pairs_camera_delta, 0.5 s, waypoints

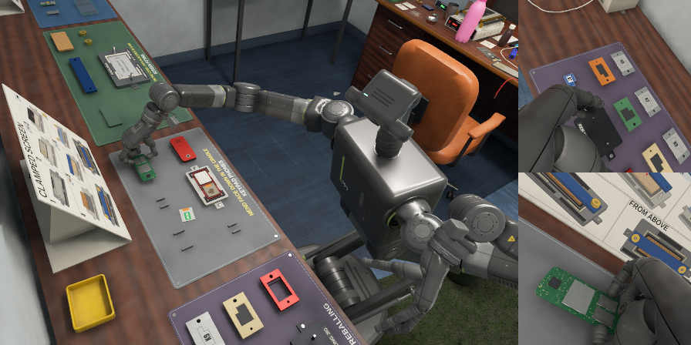R -366 -32 1168, -6 76 65, -84 32 -45, 23, tips 16 21 106, 17 73 108, 7 45 65, -10 42 58, -22 42 52. L 215 226 703, -83 27 48, -14 -95 28, 96, tips 15 12 123, 21 -106 124, 4 -106 125, -13 -107 122, -28 -104 102. Base. Camera 1746, 11 -68 -73

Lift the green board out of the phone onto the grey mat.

R: position x=+0 y=+8 z=+7 rotation rx=-1.9 ry=+0.4 rz=-0.5 grip=-1 middle middle_x=+0 middle_y=+0 middle_z=+0 ring ring_x=+0 ring_y=+0 ring_z=+0 little little_x=+1 little_y=-1 little_z=+0 | L: position x=+0 y=+0 z=+0 rotation rx=-0.1 ry=+0.0 rz=+0.0 | base forward=+0 left=+0 turn_left=+0.0
